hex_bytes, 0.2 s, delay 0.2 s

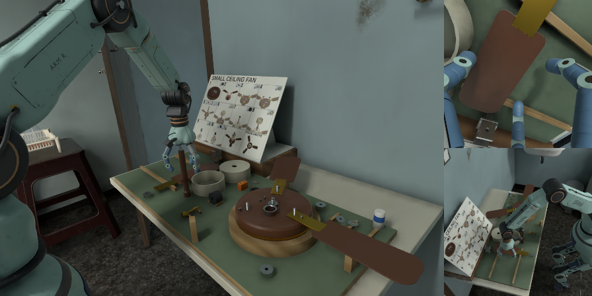R -159 384 882, -1 100 -1, -66 0 75, 94, tips 0 -67 147, 42 25 147, -42 24 147. Base. Camera 1198, -3 35 94, 100 8 0

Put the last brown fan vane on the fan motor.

8037E1813800800800577800800800800800800800800800800800800
